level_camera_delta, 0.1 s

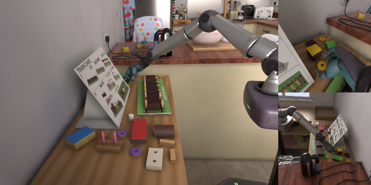R -88 455 1229, -46 86 -22, -43 1 90, 43, tips 15 7 124, 15 86 126, 7 43 74, -10 41 66, -21 39 59. Base. Camera 494, -2 40 92, 100 4 0

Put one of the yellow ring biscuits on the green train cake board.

R498504501500500500499t500500500i500500500m500500499r500500500l500500500
